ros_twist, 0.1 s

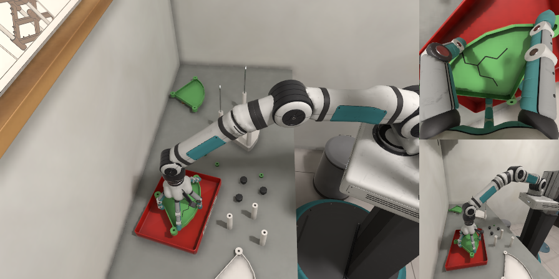R 652 359 64, 0 0 -100, 98 18 0, 129, tips 0 -74 147, 105 -34 136, 43 58 147, -42 58 147, -105 -34 136. Base. Camera 233 787 1110, 34 -54 -77, -88 -48 -5

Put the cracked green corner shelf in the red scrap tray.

twist: {linear: {x: 0.004, y: -0.002, z: -0.086}, angular: {x: 0.00, y: 0.00, z: 0.00}}
gripper: {position: 0.114}
thumb: {thumb_x: 0.000, thumb_y: 0.000, thumb_z: 0.000}
index: {index_x: 0.000, index_y: 0.000, index_z: 0.000}
middle: {middle_x: 0.000, middle_y: 0.000, middle_z: 0.000}
ring: {ring_x: 0.000, ring_y: 0.000, ring_z: 0.000}
little: {little_x: 0.000, little_y: 0.000, little_z: 0.000}
cmd_vel: {linear: {x: 0.000, y: 0.000}, angular: {z: 0.00}}
